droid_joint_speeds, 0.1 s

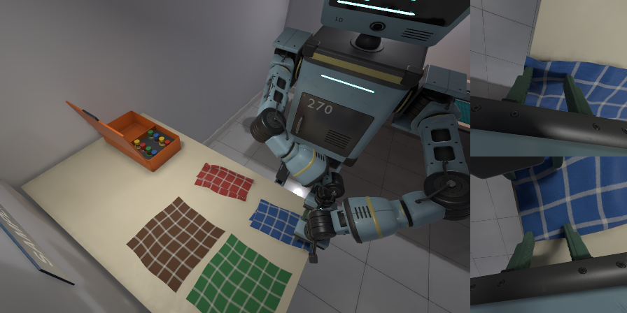R joints 83 -11 -118 82 65 -66 100, 337 115 25, 21 1 -98, 10 -100 1, 47. L joints 91 19 -122 81 -82 58 64, 432 123 25, -14 -1 -99, 9 -100 0, 49. Torso joints 518. Base. Camera 855 31 831, -58 -33 -74, -54 84 6

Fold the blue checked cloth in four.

[0.11, -0.05, -0.10, 0.01, 0.09, 0.08, 0.06, 0.57, 0.03, 0.01, 0.00, 0.03, -0.01, 0.00, 0.01, 0.56, -0.004, 0.000, 0.000, 0.00]
